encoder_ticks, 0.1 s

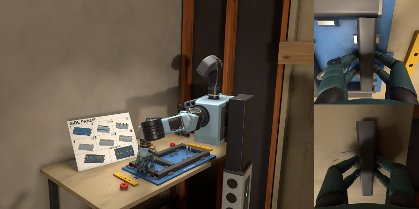R joints 93 67 -114 70 -81 70 -66, 495 -493 869, 0 1 -100, -37 -93 -1, 25, tips 18 -20 130, 19 21 131, -19 21 131, -19 -20 130. L joints 103 81 -124 135 -103 74 132, 327 282 882, -1 0 -100, 22 98 0, 25, tips 18 21 131, 19 -21 131, -19 -21 131, -19 21 130. Torso joints 704. Base. Camera -485 1487 1531, 51 -84 -19, -85 -52 1
3107,2805,752,2849,1125,2848,1296,25,18,-20,130,19,21,131,-19,21,131,-19,-20,130,3224,2975,641,3584,875,2895,3552,25,18,21,131,19,-21,131,-19,-21,131,-19,21,130,704,0,0,2048

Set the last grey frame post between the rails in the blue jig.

3119,2812,755,2857,1122,2861,1299,10,18,5,119,19,-14,111,-19,-15,110,-19,15,111,3223,2974,641,3584,874,2896,3553,10,18,2,124,19,10,115,-19,10,115,-19,-8,115,704,0,0,2048
